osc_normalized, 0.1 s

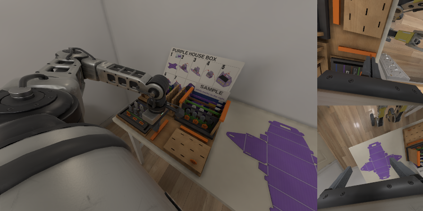R 342 -316 427, 0 0 -100, 0 100 0, 110. L 281 240 86, -6 -1 -100, -99 -12 6, 2. Base. Head 43 45. Camera 99 56 482, 52 48 -71, 68 -73 0

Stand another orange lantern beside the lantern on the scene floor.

[0.000, 0.000, 0.000, 0.000, 0.000, 0.000, -1.00, -0.009, 0.149, -0.005, -0.011, 0.007, 0.001, 1.00, 0.000, 0.000, 0.000, 0.000, 0.000]
